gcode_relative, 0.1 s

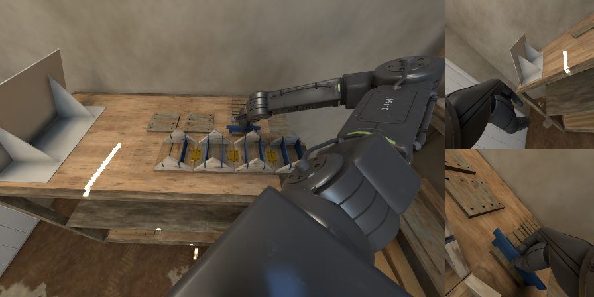R 410 -468 46, 0 0 -100, 82 -58 0, 0, tips 13 34 105, 17 48 106, 3 45 106, -11 43 102, -24 44 92. L 439 360 192, 25 -7 -97, -93 25 -26, 12, tips 12 -22 104, 12 -57 105, 5 -37 62, -8 -34 56, -18 -33 50. Base. Head -44 50. Camera 106 -53 526, 45 -44 -77, -70 -72 0

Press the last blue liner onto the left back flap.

T1 G91 G1 X0.0 Y0.0 Z0.0 A0.0 B0.0 C0.0 S0.0
T2 G91 G1 X0.0 Y0.0 Z0.0 A0.0 B0.0 C0.0 S12.0
